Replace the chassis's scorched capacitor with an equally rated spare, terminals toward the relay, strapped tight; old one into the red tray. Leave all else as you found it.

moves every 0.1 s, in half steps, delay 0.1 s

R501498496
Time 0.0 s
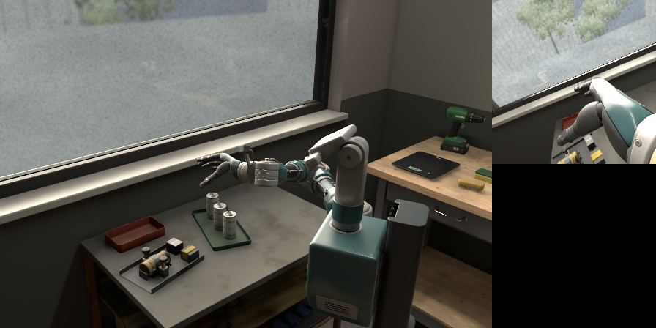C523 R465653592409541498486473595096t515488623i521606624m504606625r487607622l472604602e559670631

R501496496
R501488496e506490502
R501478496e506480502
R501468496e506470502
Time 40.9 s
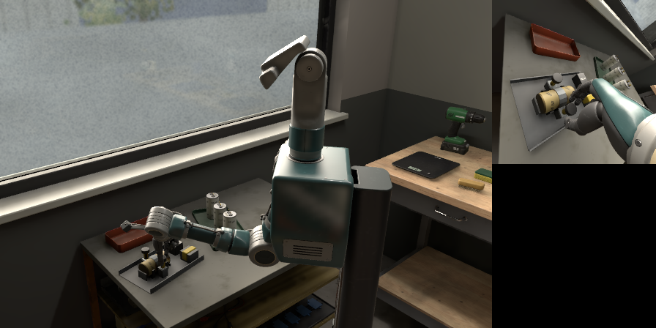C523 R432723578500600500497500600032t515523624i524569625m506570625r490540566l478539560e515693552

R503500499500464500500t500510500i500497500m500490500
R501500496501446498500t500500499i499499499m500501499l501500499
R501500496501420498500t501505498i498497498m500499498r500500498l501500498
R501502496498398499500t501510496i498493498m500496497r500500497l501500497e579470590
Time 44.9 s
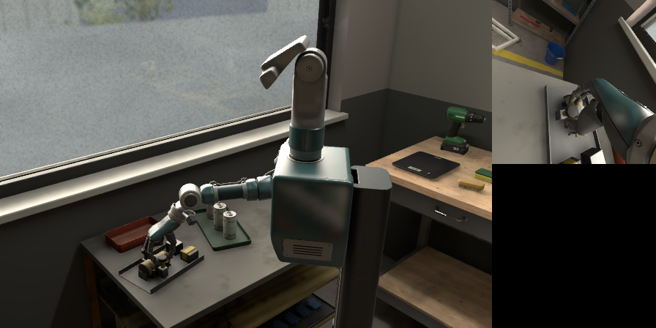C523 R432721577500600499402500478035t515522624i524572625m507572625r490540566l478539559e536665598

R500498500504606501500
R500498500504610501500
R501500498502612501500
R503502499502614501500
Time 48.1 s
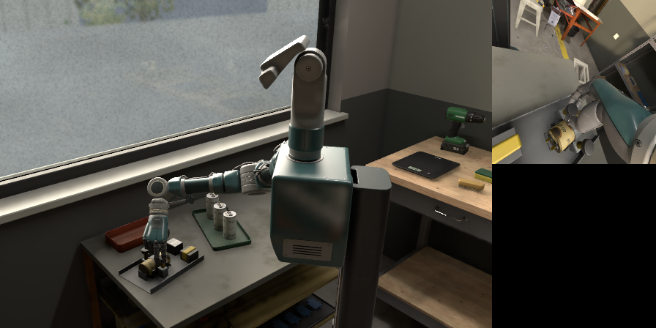C523 R432723578499600500509500400020t515530624i524564625m506565625r490542556l478542551e509660596

R503492497501434498500
R503492497501476498500
hold
hold
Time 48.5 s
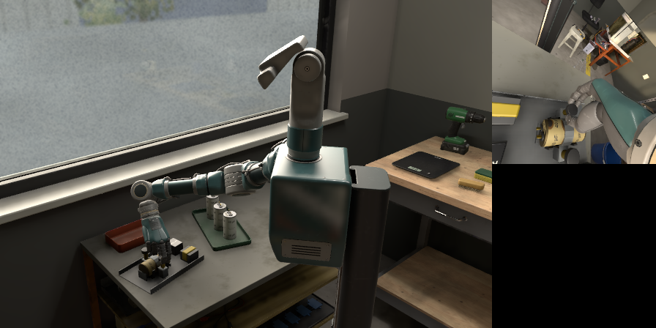C523 R432722578500600500547500412020t515529624i524564625m506565625r490543556l478542551e497658591

hold
R500496494500502500500t500509498i499495499m500495499
R498500493500504500500t500503499i500498499m500498499
R500498494500512500500t500499500i500501500m500501500
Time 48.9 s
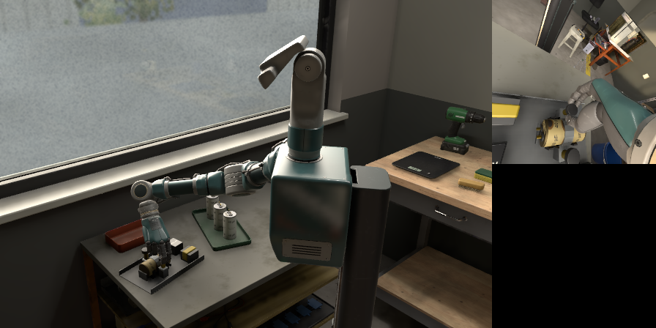C523 R432722578500600500546500411020t515529624i524564625m506565625r490543556l478542551e496658591

R500496494502522501500t500499500i500502500m500502500
R501496496502532501500t500499500i500502500m500502500
R503496497500546500500t500499500i500503500m500503500e538502520
R503496499499572502500t500496500i500506500m500505500r500499501l500499501
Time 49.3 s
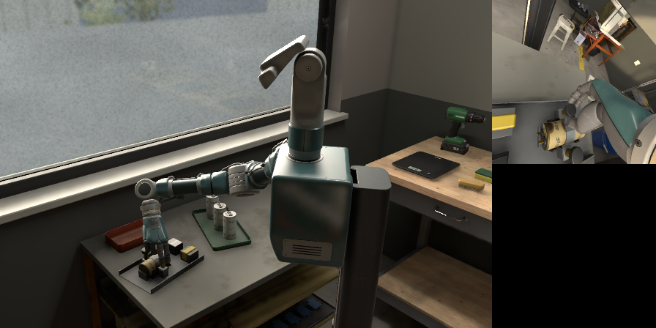C523 R432722578500600500528500404025t515526624i524566625m506567625r490543556l478542551e499659592

R504496499501596503500t500495500r501497503l500500503
R504498499501610503500r500498506l500499504
R503498497501612503500t500498500r500499505l501497504
R503498497501604503500l501498504
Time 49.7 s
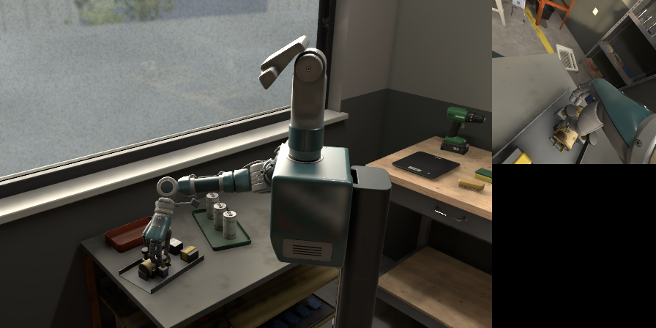C523 R432722578501600500458501409035t515522624i524572625m506571625r490540560l478541555e517660599

R501500496499596502500r500500502e569492513
R500500494499592502500r500500502e561524488
R500498492501592503500r500500502l500500502e555562459
R502498494501594503500t500501500r500500502e543578442
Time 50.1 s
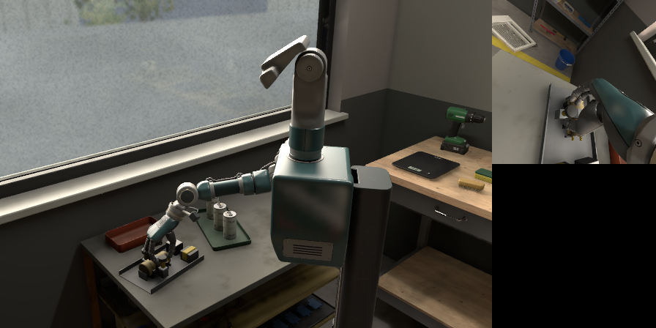C523 R432722577501600500409501460035t515521624i524572625m506572625r490540563l478539558e532660601

R503500499501600503500r500500502
R502500501502606501500
R501500498502610501500
R501500498502612501500
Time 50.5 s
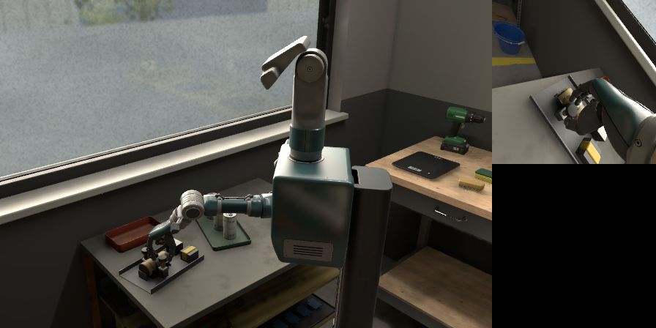C523 R432721578500600499406500533035t515522624i524572625m506572625r490540565l478539559e538677587

R503500499502612501500
R503502499503612499500
R503506497503614499500
R502506494503602499500
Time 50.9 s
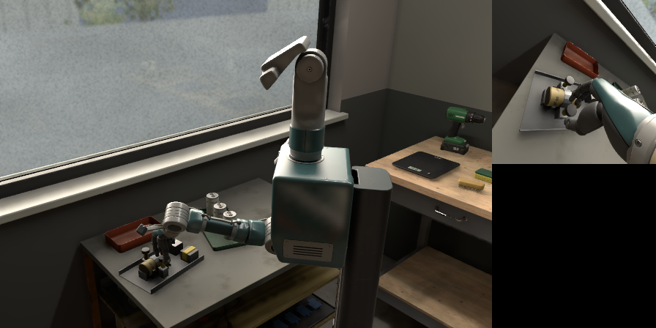C523 R432722578499600499461500592035t515522624i524572625m506572625r490540566l478539559e527692564

R502502494501562498500
hold
hold
hold
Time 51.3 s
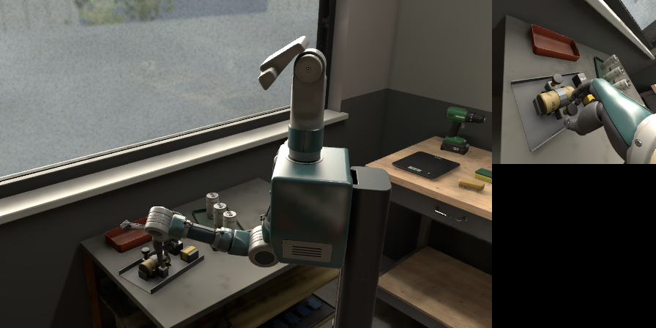C523 R432723578499600500498500600035t515522624i524572625m506572625r490540566l478539559e515694552

R501500496501492498500t500503500i500497500m500496500
R501500496501482498500t500508500i500491500m500491500
R503500497500466500500t500511500i500488500m500488500e530496532
R503498499500448500500t500510500i500492500m500498500
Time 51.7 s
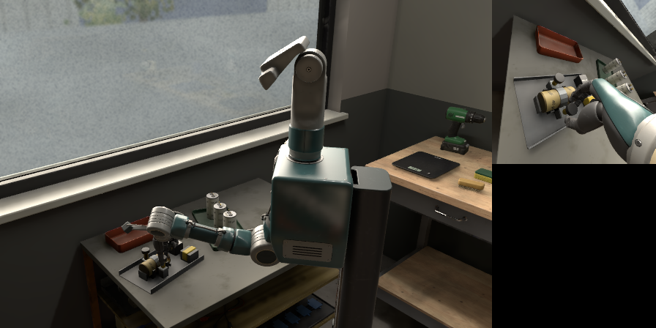C523 R432723578500600500489500599025t515527624i524567626m506567626r490540566l478539559e517694553

R501498496500428500500t500501499i499500499m500499498
R501500496500412500500t501507497i499499498m500497497r500501498l501500498
R501500496498404499500t502511496i498496498m500493497r500500497e568462591
R501498496498402499500t501510497m500494498r500500497l501501497
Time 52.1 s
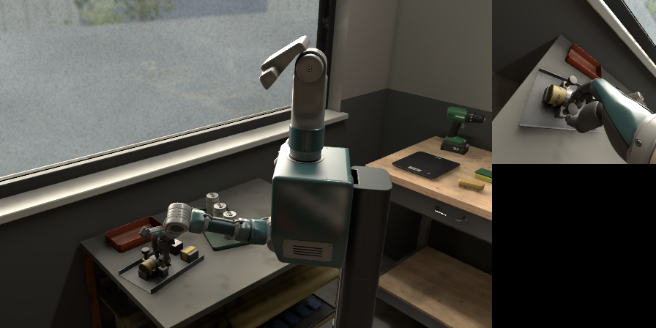C523 R433723578500600500437500578021t515529624i524566625m506566625r490540564l479539558e529691565

R501498496500402500500t501511497i499493498m500492498r500500497
R501498496500402500500r500500497l501500498
R501498496498402499500m500493498r500500497l500500498
R501496496496404499500l500500498
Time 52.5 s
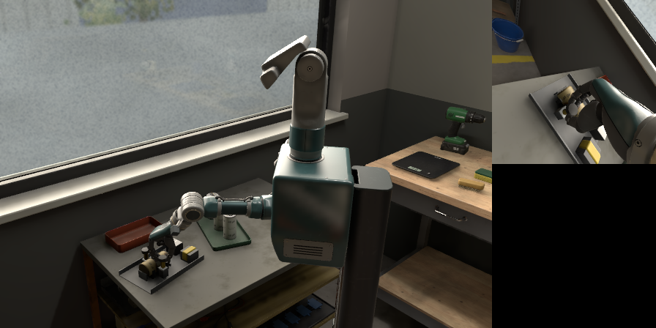C523 R433723578501600501401500515020t515530624i523565625m506565625r490540561l479540555e538678586

R501496498496408499500r500501497l500500498
R503496499498410499500
R503494499498410499500t500512497i499494499r500501498l500501498
R501494498498410499500
